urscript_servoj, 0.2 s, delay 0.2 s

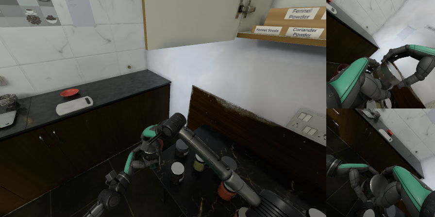R joints 31 13 -44 107 28 -80 7, 433 51 1008, 0 -1 -100, 70 71 0, 66, tips 15 9 125, 21 90 125, 4 89 125, -12 83 122, -27 85 109. L joints -11 29 -30 104 52 10 55, 433 55 965, 42 -90 -7, -90 -43 0, 74, tips 15 -2 125, 20 -91 126, 4 -91 125, -12 -91 121, -27 -89 109. Torso joints 394. Base. Head 0 36. Camera 94 1 1468, 81 0 -59, 0 -100 0
servoj([0.5329, 0.2333, -0.7721, 1.8623, 0.4930, -1.4002, 0.1264]) # right
rq_move(80) # right
set_thumb([0.015, 0.009, 0.125]) # right
set_index([0.021, 0.090, 0.125]) # right
set_middle([0.004, 0.089, 0.125]) # right
set_ring([-0.012, 0.083, 0.122]) # right
set_little([-0.027, 0.085, 0.109]) # right
servoj([-0.1916, 0.5109, -0.5194, 1.8093, 0.9056, 0.1750, 0.9582]) # left
rq_move(60) # left
set_thumb([0.015, -0.002, 0.125]) # left
set_index([0.020, -0.091, 0.126]) # left
set_middle([0.004, -0.091, 0.125]) # left
set_ring([-0.012, -0.091, 0.121]) # left
set_little([-0.027, -0.089, 0.109]) # left
set_torso([0.394])
set_base([0.000, 0.000, 0.0000])
set_head([-0.0009, 0.6197])

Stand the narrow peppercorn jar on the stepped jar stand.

servoj([0.5324, 0.2344, -0.7713, 1.8668, 0.4926, -1.4031, 0.1284]) # right
rq_move(119) # right
set_thumb([0.019, 0.054, 0.113]) # right
set_index([0.020, 0.059, 0.121]) # right
set_middle([0.005, 0.074, 0.123]) # right
set_ring([-0.012, 0.082, 0.122]) # right
servoj([-0.1932, 0.5098, -0.5166, 1.8102, 0.9074, 0.1725, 0.9584]) # left
rq_move(98) # left
set_thumb([0.018, -0.050, 0.116]) # left
set_index([0.020, -0.066, 0.124]) # left
set_middle([0.004, -0.076, 0.123]) # left
set_ring([-0.012, -0.085, 0.122]) # left
set_little([-0.027, -0.089, 0.110]) # left
set_base([0.000, -0.005, -0.0878])
